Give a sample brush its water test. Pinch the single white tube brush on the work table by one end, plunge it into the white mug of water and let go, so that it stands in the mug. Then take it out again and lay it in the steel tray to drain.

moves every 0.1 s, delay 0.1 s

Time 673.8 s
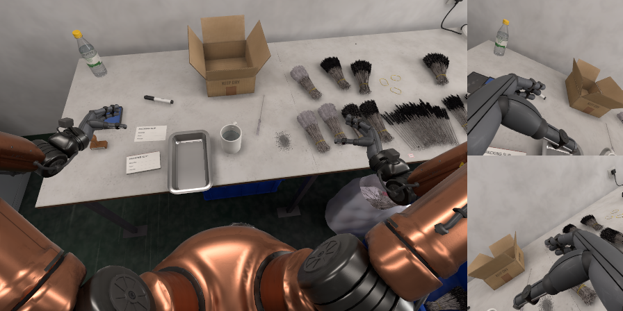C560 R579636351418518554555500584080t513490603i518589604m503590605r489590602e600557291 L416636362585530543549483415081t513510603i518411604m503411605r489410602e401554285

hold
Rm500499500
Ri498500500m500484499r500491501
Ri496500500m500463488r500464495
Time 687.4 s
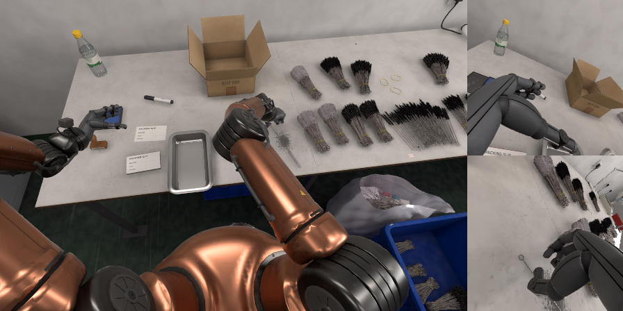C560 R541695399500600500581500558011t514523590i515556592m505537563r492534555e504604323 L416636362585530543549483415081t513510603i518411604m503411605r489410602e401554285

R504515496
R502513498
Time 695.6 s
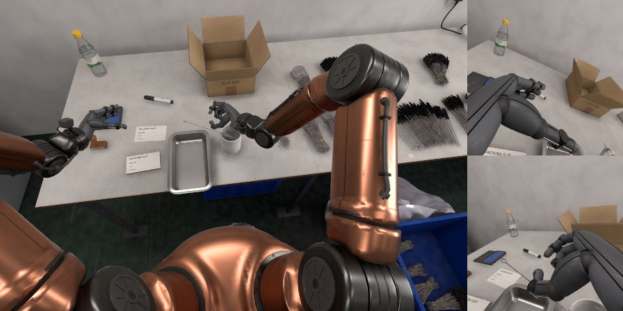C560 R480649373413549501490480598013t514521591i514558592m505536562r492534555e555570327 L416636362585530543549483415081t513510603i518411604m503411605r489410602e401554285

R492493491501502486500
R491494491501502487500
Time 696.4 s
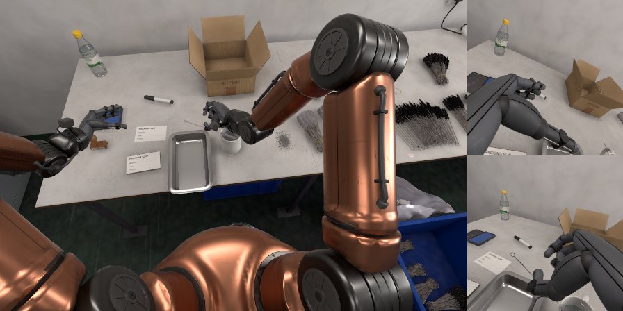C560 R476646368430571506489481598013t514521590i514558592m505536562r492534555e543554321 L416637362585530543549483415081t513510603i518411604m503411605r489410602e401554285

hold
R500500500
R495505503499501499500
R490511506498502497500
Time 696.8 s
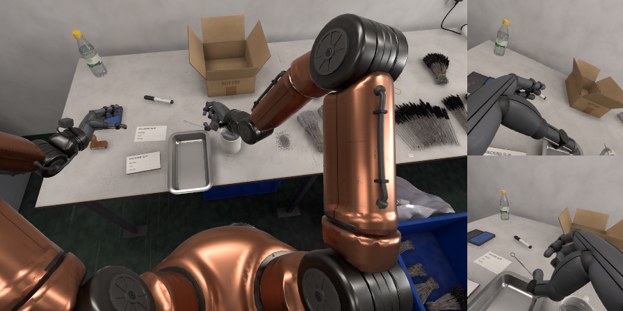C560 R476646368430571506489482598013t514521590i514558592m505536562r492534555e543554321 L416637362585530543549483415081t513510603i518411604m503411605r489410602e401554285

R485515509498503496500
R483517510498503496500
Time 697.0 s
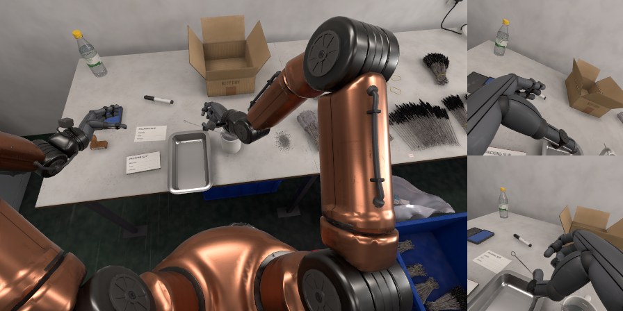C560 R473649369431572506491483598013t514521590i514558592m505536562r492534555e540555322 L416636362585530543549483415081t513510603i518411604m503411605r489410602e401554285

R485516508499503497500
R488513505
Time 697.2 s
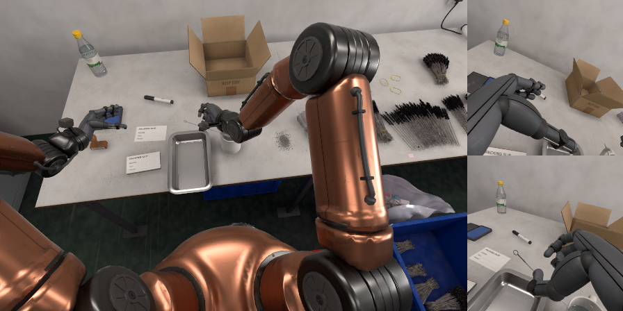C560 R470653372434575506492485599013t514521590i514558592m505536562r492534555e535558323 L416637362585530543549483415081t513510603i518411604m503411605r489410602e401554285

R490511502500501499500
R492509501
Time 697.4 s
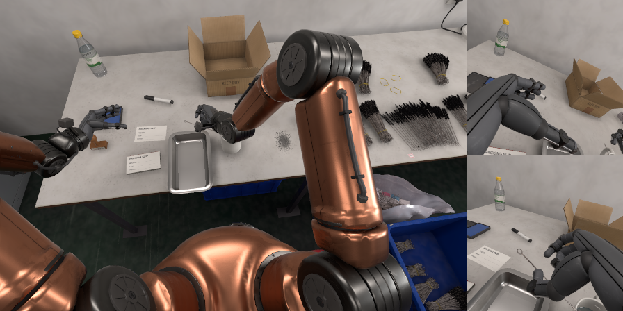C560 R467656373434575507494486599013t514521590i514558592m505536562r492534555e531561324 L416637362585530543549483415081t513510603i518411604m503411605r489410602e401554285

R496505500
hold
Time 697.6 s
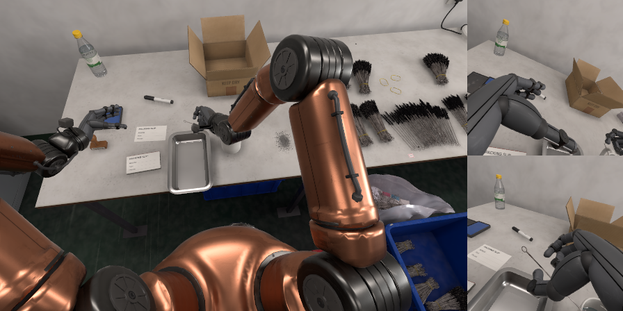C560 R465658373435576507494486599013t514521590i514558592m505536562r492534555e529562324 L416637362585530543549483415081t513510603i518411604m503411605r489410602e401554285

hold
R500499500
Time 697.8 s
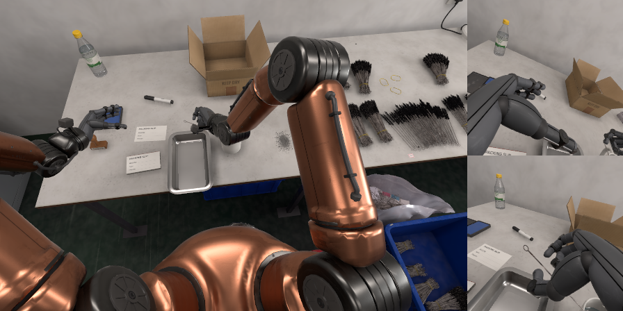C560 R465659373435576507494486599013t514521590i514558592m505536562r492534555e528563324 L416637362585530543549483415081t513510603i518411604m503411605r489410602e401554285

hold
R499500500
Rt501505500i501494500
